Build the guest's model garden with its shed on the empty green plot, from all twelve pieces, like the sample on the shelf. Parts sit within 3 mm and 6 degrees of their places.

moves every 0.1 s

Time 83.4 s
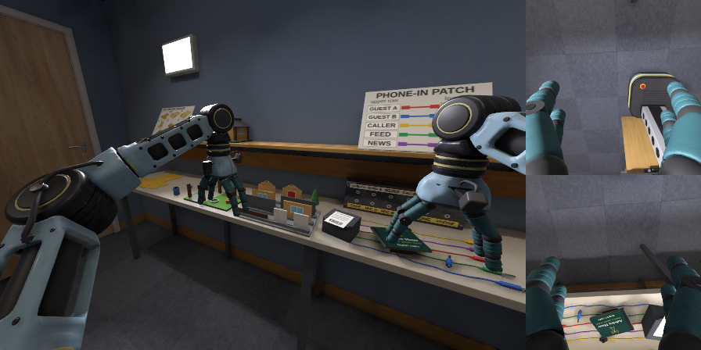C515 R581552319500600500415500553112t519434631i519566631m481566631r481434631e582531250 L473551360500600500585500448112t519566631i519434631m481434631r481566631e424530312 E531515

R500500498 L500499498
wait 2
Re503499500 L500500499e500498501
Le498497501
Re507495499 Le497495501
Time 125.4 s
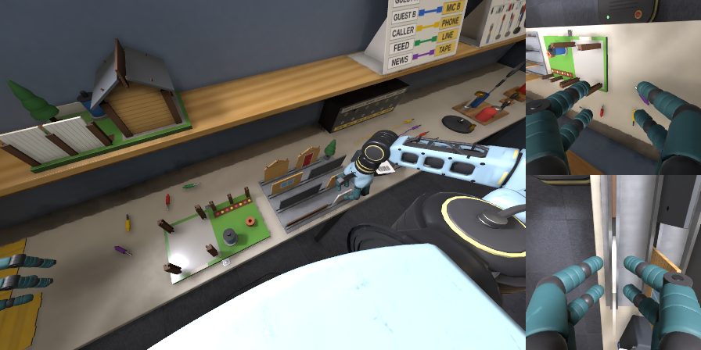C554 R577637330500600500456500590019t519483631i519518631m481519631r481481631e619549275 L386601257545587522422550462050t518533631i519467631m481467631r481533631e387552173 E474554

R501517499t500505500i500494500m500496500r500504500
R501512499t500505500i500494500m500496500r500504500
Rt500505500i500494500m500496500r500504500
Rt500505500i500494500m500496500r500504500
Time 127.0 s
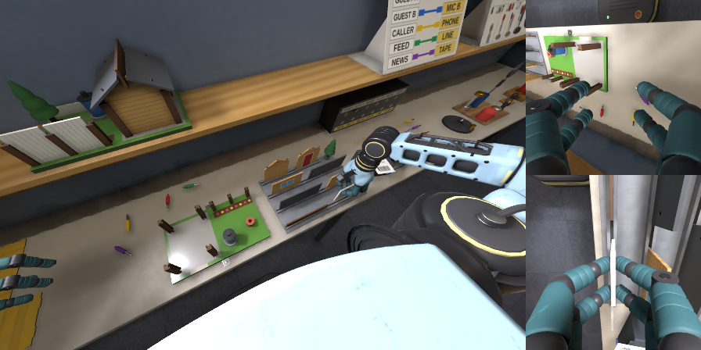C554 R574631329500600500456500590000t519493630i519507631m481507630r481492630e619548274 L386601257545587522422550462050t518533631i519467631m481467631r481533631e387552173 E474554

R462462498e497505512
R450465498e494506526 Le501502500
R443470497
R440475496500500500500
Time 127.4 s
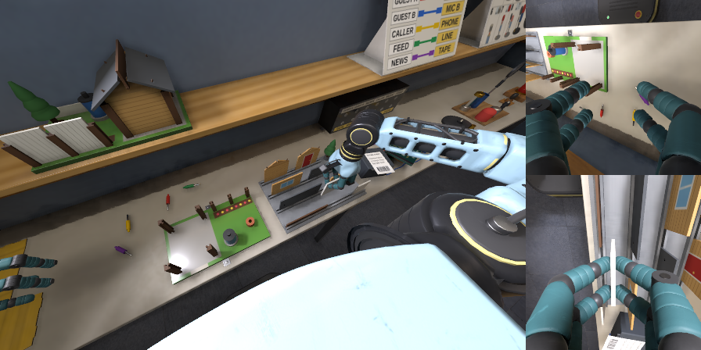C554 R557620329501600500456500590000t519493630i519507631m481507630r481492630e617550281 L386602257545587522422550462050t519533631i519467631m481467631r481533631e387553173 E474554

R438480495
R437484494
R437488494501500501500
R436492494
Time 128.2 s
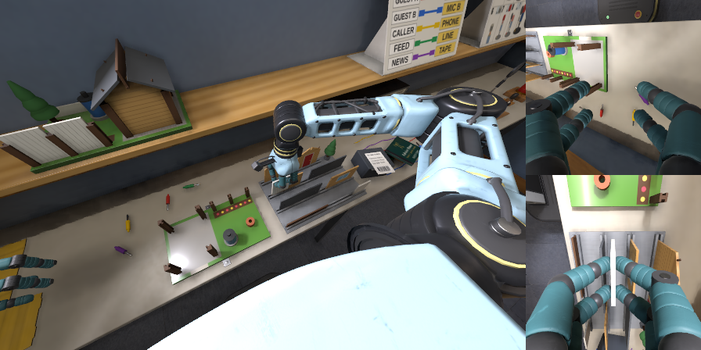C554 R512614326501600501457499590000t519493630i519507631m481507630r481492630e590551317 L387601257545587522422550462050t519533631i519467631m481467631r481533631e387553172 E474554

R436505496
R436506496
R436507497i500465475
R435508497
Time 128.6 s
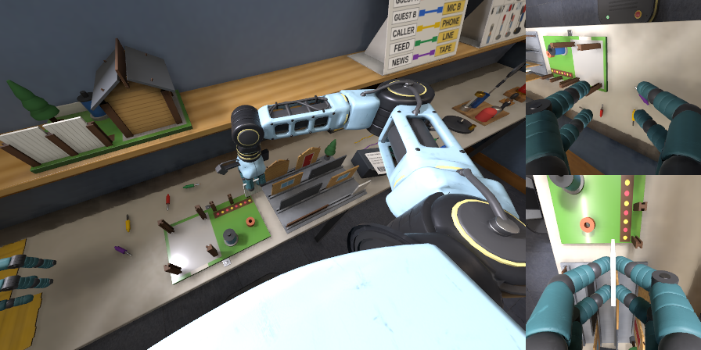C554 R490616325500600501457499590000t519493630i519507631m481507630r481492630e568552327 L387601256545587522422550462050t518533631i519467631m481467631r481533631e388553172 E474554

R436509498e436504508
R437511498 Le499497501
R441513499
R454514499502500502500
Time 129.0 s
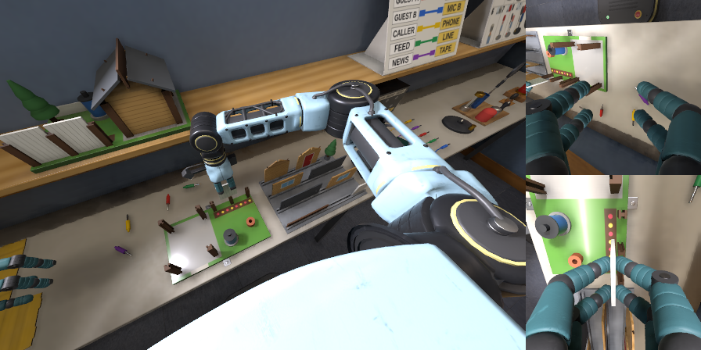C554 R468620324501600501457499590000t519493630i519507631m481507630r481492630e546554329 L387602256545587522422550462050t519533631i519467631m481467631r481533631e388553172 E474554

R469515500
R484511500
hold
hold
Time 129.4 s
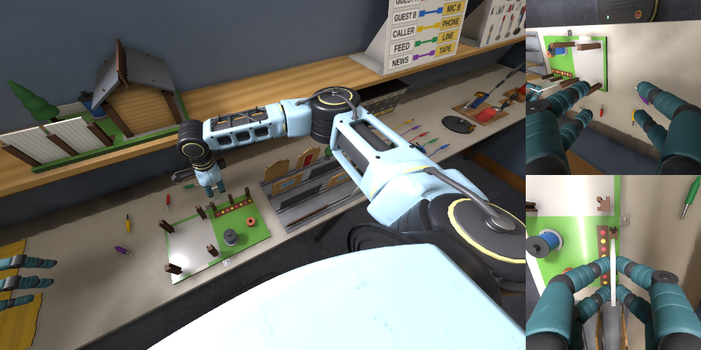C554 R462623324499600503457497590000t519493630i519507631m481507630r481492630e538556327 L387602256545587522422550462050t519533631i519467631m481467631r481533631e388553172 E474554

hold
hold
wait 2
R503500500
hold
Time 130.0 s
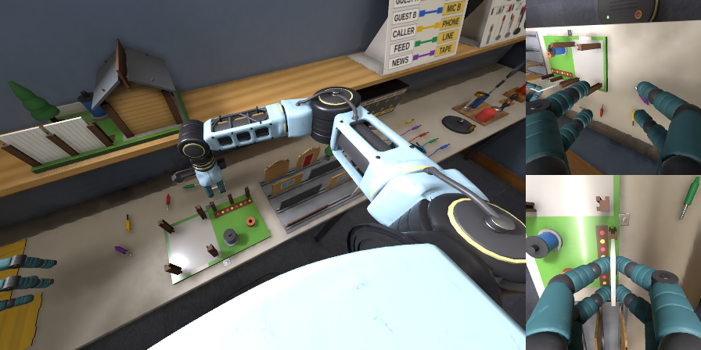C554 R462623324499600503457497590000t519493630i519507631m481507630r481492630e538556327 L387602256545587522422550462050t518533631i519467631m481467631r481533631e388553172 E474554

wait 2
Ri500465474m500470480r500530480
hold
R501500500
R501502502498500500500
R501504503497500500500
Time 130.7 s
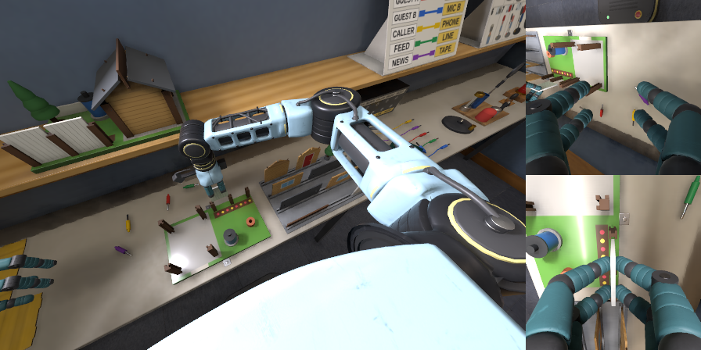C554 R462624325499600502457497590000t519493630i519507631m481507630r481492630e538556327 L387602256545587522422550462050t519533631i519467631m481467631r481533631e388553172 E474554

R501505502
R501505501
R501506500
R501506499
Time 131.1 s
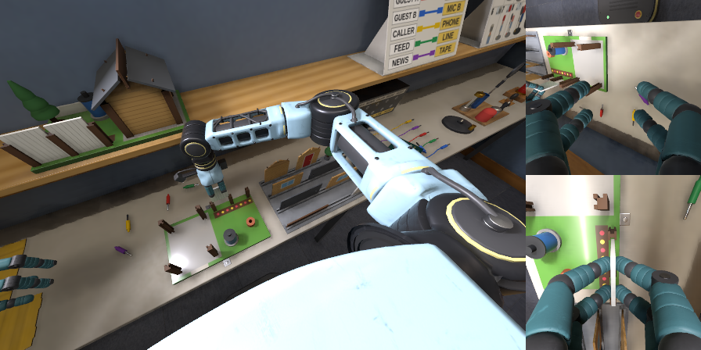C554 R462626325499600500457500590000t519493630i519507631m481507630r481492630e538558327 L387602256545587522422550462050t519533631i519467631m481467631r481533631e388553172 E474554

R501504499
hold
hold
hold
R502509499
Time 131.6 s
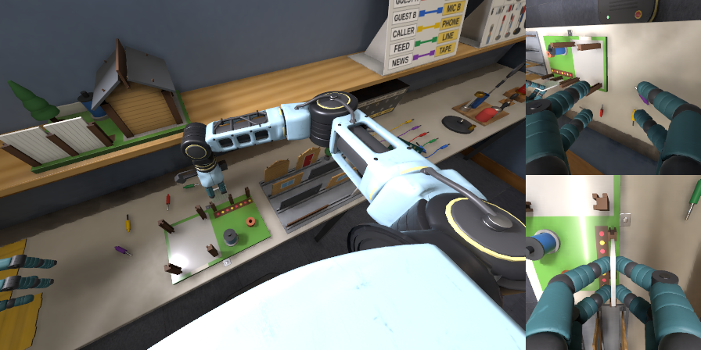C554 R462627325499600500457499590000t519493630i519507631m481507630r481492630e538558327 L387602256545587522422550462050t518533631i519467631m481467631r481533631e388553172 E474554

R502519499
R501529499
R501532500
R501528500
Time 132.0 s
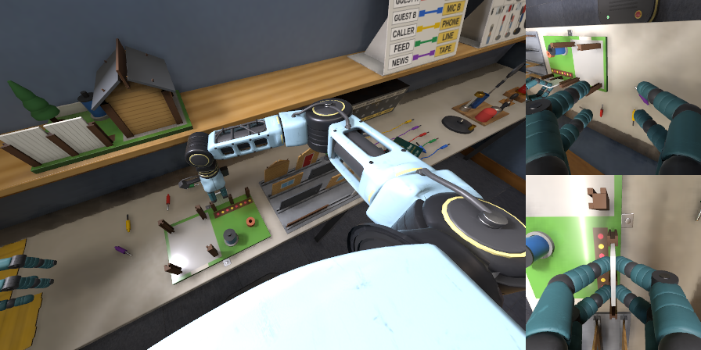C554 R462636325499600500457500590000t519493630i519507631m481507630r481492630e537563326 L387602256545587522422550462050t518533631i519467631m481467631r481533631e388553172 E474554

R502519500
R502510499
Ri500465473m500471481
hold
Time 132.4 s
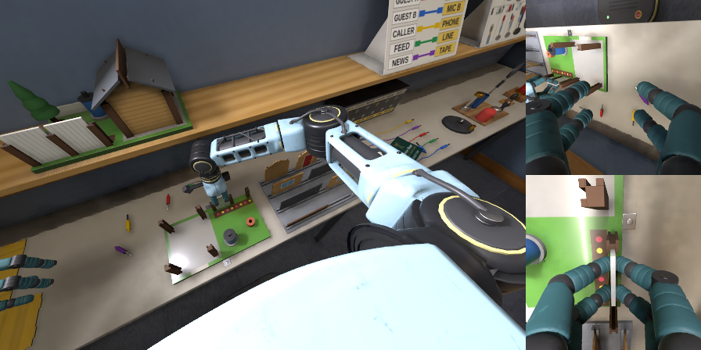C554 R462641325499600500457499590000t519493630i519507631m481507630r481492630e536565326 L387602256545587522422550462050t518533631i519467631m481467631r481533631e388553172 E474554

R501500500
hold
Rt500517491i500472482m500477487r500523487
Rt500506497i500490495m500492496r500508496
R501498500t500499500i500501500m500501500r500499500
Rt500497500i500503500m500503500r500497500
R501497499t500495500i500504500m500505500r500495500
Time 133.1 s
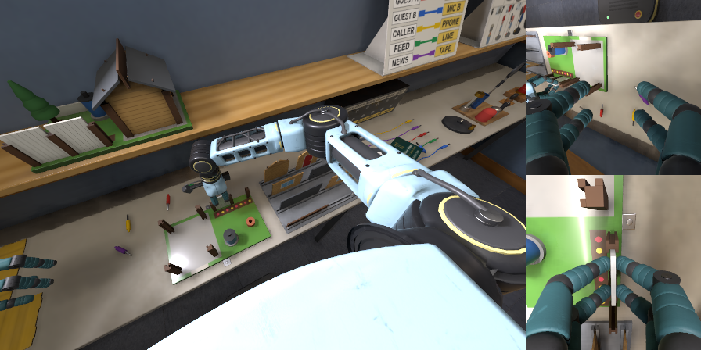C554 R462641325499600500457499590003t519490630i519509631m481510630r481490631e536565326 L387602256545587522422550462050t519533631i519467631m481467631r481533631e388553172 E474554

R502489499t500488500i500513499m500512500r500488500
R505480500i500512500
R520475501t500493501i500508500m500507501r500493501
R537475503e536485508
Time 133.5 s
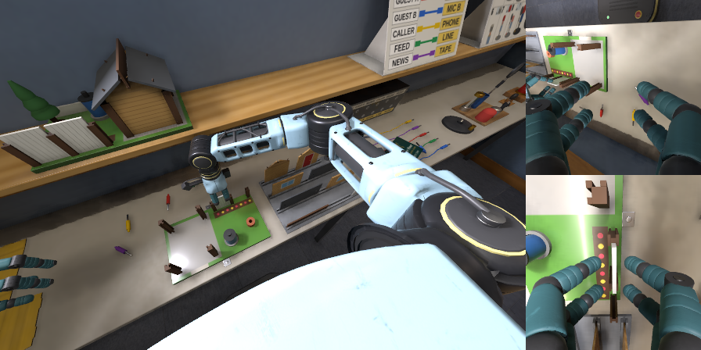C554 R464635325499600500457499590025t519479631i519520631m481520631r481480631e540563327 L387602256545587522422550462050t518533631i519467631m481467631r481533631e388553172 E474554

R552480504e550485507 Le498500501
R561485506e557485504
R565490506499500499500
R566492506
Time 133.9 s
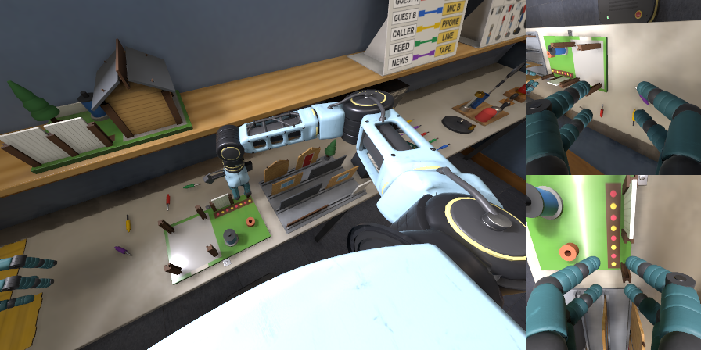C554 R483629327498600501457498590026t519478631i519521631m481521631r481479631e559558328 L387602256545587522422550462050t519533631i519467631m481467631r481533631e388553172 E474554

R566494506
R566495506
R566496506
R566496507
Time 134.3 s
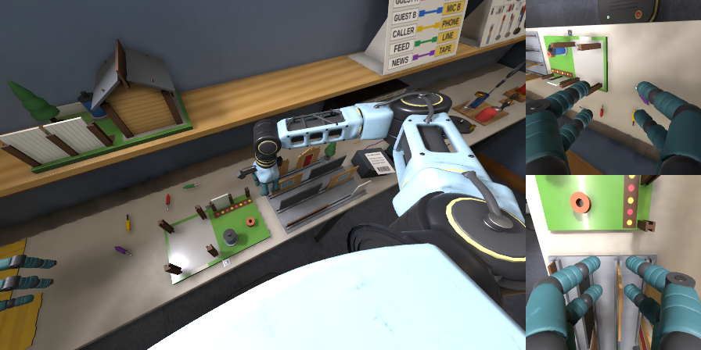C554 R505627329498600500457499590026t519478631i519521631m481521631r481479631e581556323 L387602256545587522422550462050t518533631i519467631m481467631r481533631e388553172 E474554

R566497507
R567498507
R567499507
R567499507
